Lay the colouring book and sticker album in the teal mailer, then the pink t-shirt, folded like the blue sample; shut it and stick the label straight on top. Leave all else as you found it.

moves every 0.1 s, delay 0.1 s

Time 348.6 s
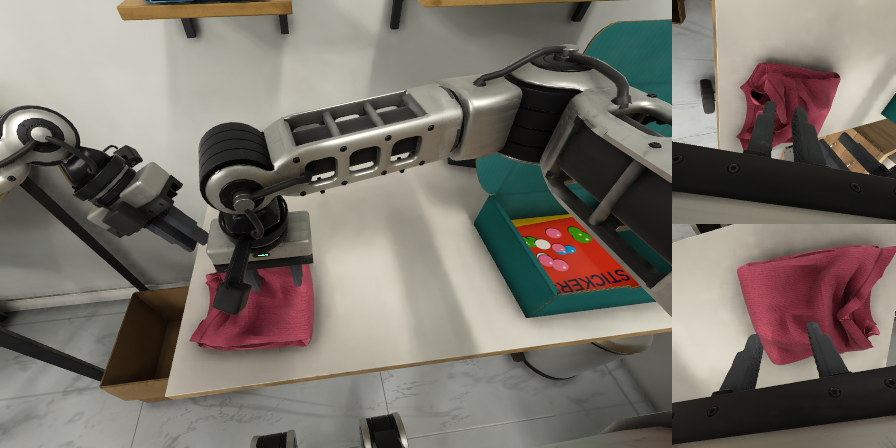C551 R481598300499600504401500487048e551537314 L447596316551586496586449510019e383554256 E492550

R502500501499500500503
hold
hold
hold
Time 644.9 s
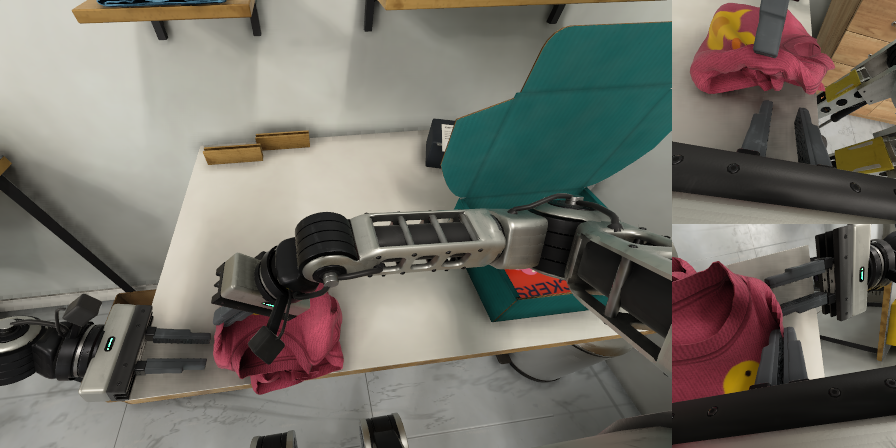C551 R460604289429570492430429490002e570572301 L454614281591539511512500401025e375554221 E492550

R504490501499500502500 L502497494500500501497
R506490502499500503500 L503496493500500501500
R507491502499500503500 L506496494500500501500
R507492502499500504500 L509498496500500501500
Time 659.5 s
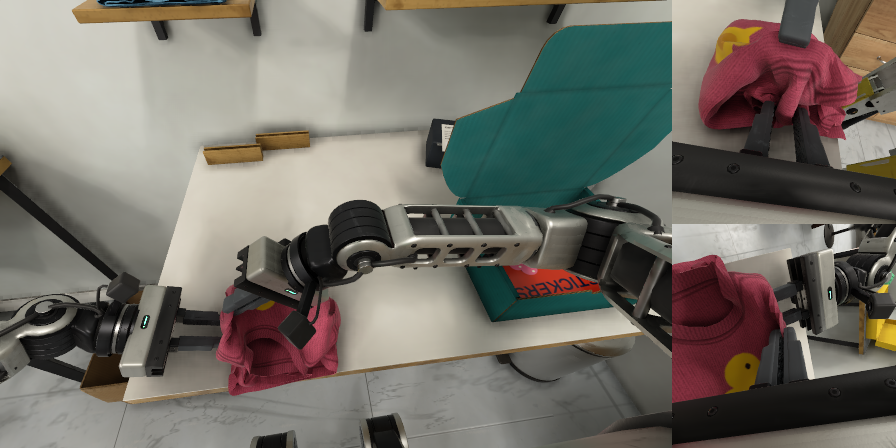C551 R465598290422562490439421493002e579570299 L463614288590541512513500401014e378561226 E492550

hold
L500500500500500500495
hold
hold
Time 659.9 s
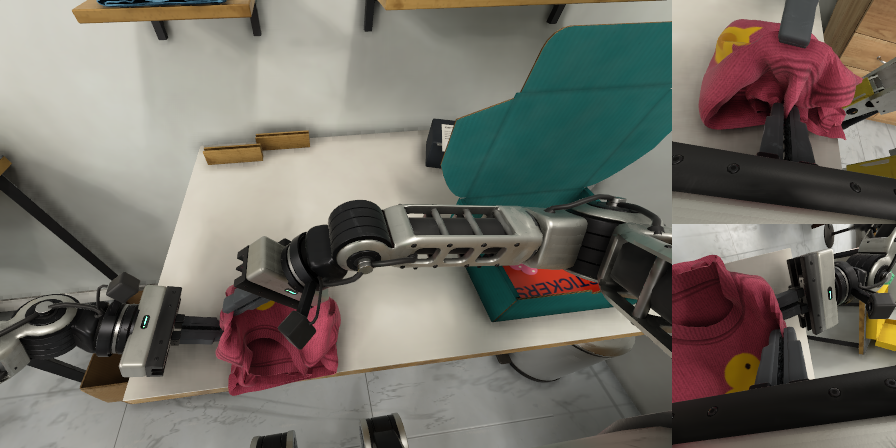C551 R465598290422562490439421493002e579570299 L463614288590541512513500401004e378561226 E492550

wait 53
R501500500500500501500 L499498500
L498496500
L498493500499501500500
R501500500500499501500 L498492499499501499500
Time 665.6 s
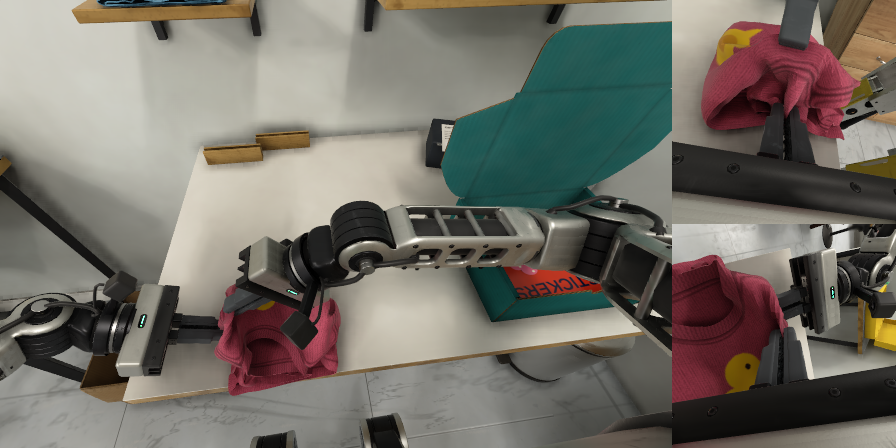C551 R465598290421561490439421493002e580570299 L462613288590541511512500401004e378560226 E492550

L500492500500500498500
R501500500 L501492500500500497500
R501500500500500501500 L502493500500500497500
R502500500 L504495500501500497500
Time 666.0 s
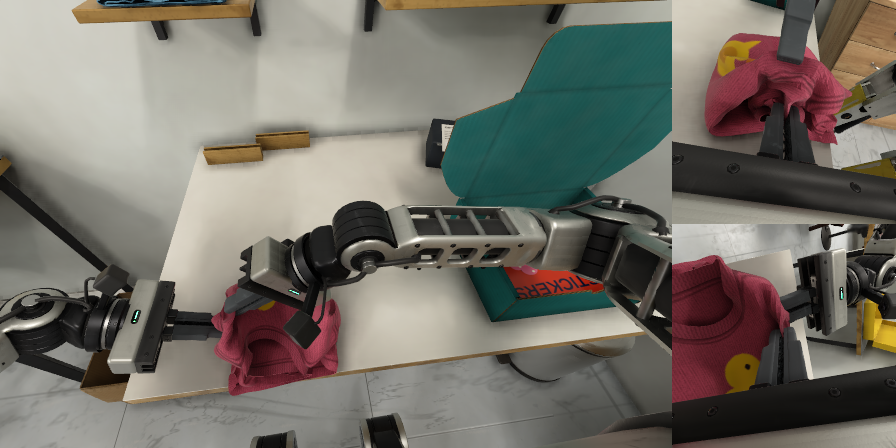C551 R465598290421560490440420492002e581570299 L462609288592538511512499401004e377559225 E492550

R502500500500500501500 L507496501
R501500501 L508498501
R501501501500500501500 L509499501
R502501501 L509500502
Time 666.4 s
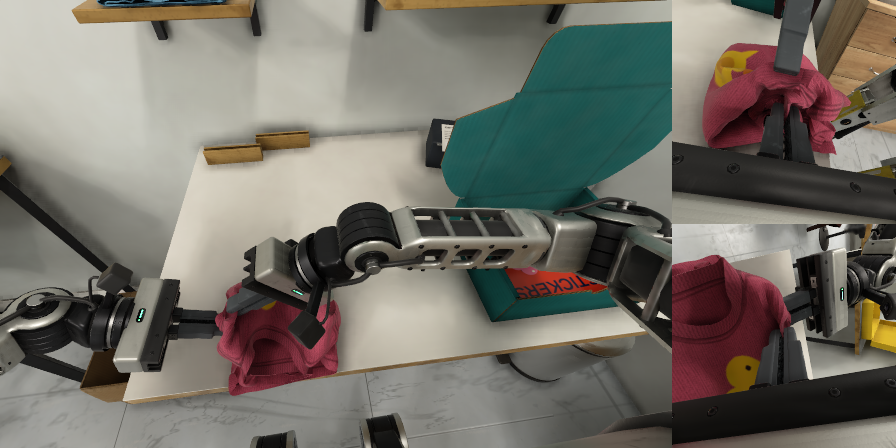C551 R466598290420559490441419492002e582570298 L465608288593536511512500401004e378560226 E492550

L508500501
R501500500500500501500 L506500500
hold
hold
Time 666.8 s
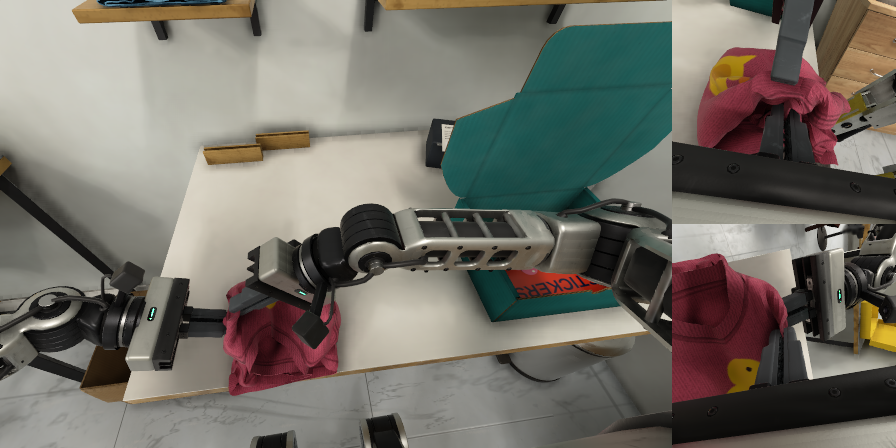C551 R467598291419558490442419492002e583570298 L468608288593536511512500401004e379562227 E492550

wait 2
L503500501
R501501500500501499500 L506500501500499500500
L509500501
R502501500 L511501501
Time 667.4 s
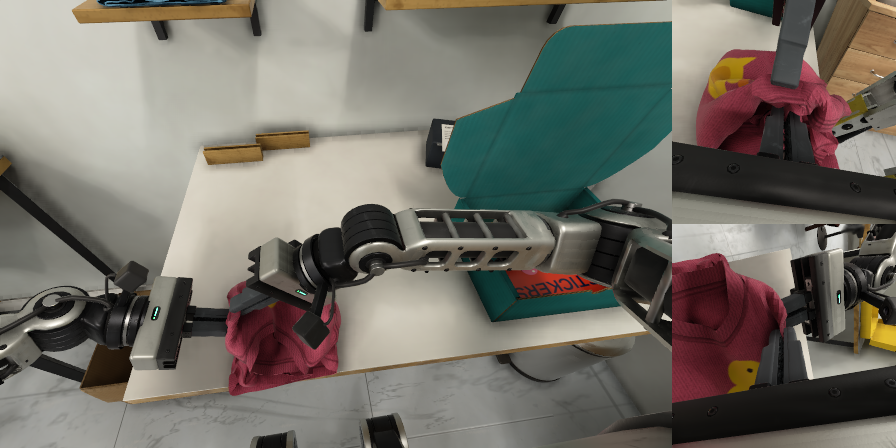C551 R467598291420559490442419493002e583571297 L470608289593536512513500401004e379563228 E492550

R502501500 L512502501
R502502500 L513502501
R502503500 L511503501
R501504500 L508504501
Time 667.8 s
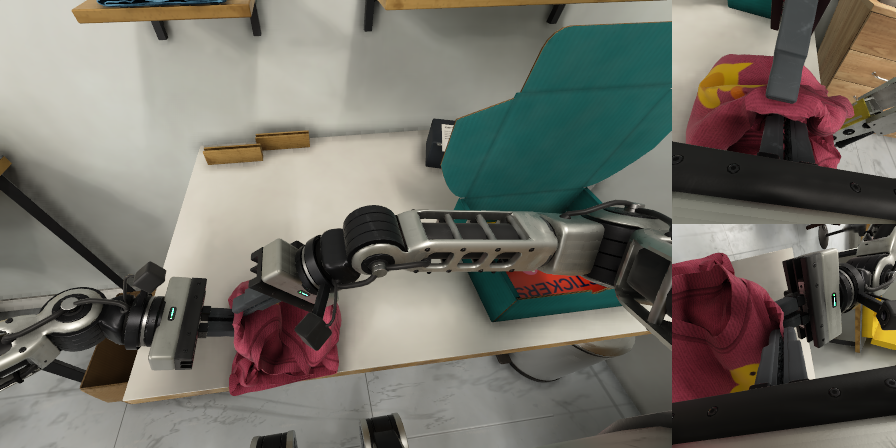C551 R468599291420559490441419493002e584571297 L475608289593536512513500401004e380566230 E492550

R500504500 L504506501
R499504500500500499500 L502507500
R498504500500500497500 L500507499
R496504499500500497500 L497506500
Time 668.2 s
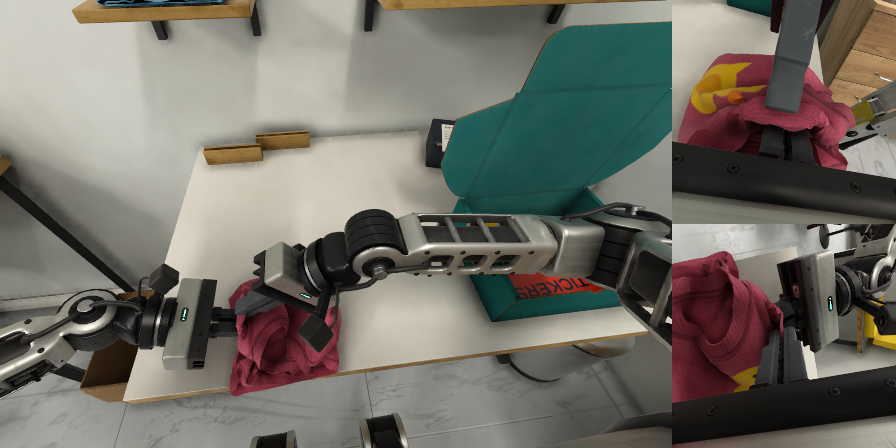C551 R468601291420560490441420493002e584571297 L477611289593536512513500401004e382568231 E492550

R495505499500500497500 L495505500
R495504499501500496500 L494504499
R495503500501500496500 L493503499
R496503500500500496500 L494503499
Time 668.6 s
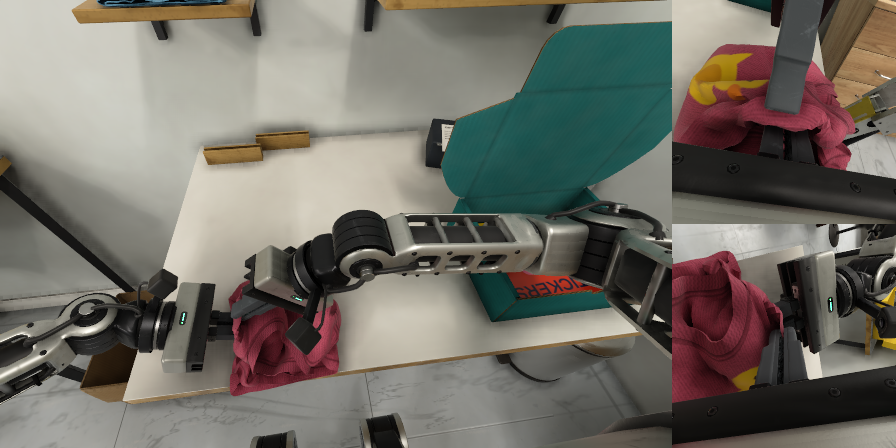C551 R466603290424565491436424492002e579571299 L475613289593536512513500401004e382568229 E492550

R497502500500500496500 L496501500
R497501499 L498500500
R498501499500500499500 L499500500
hold
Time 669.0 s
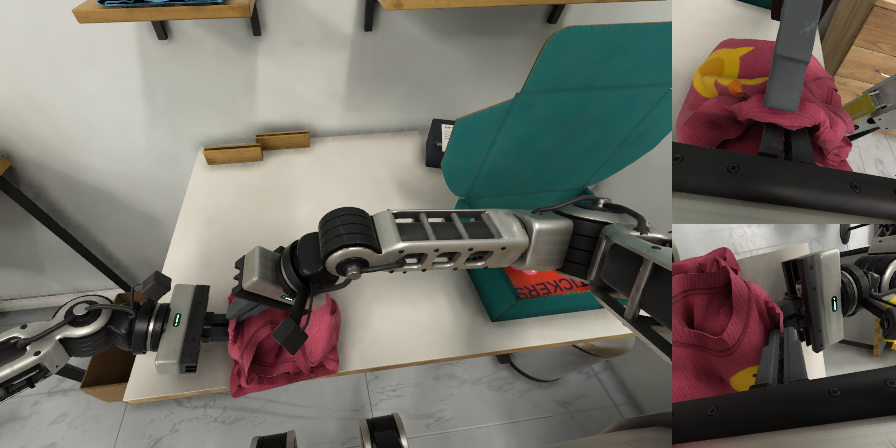C551 R464603290427568491433427492002e576571300 L473614289593536512513500401004e382568229 E492550

hold
R501499501 L500501500500500500505
R501499501501500500500 L500501500500500499511
R500499500
hold
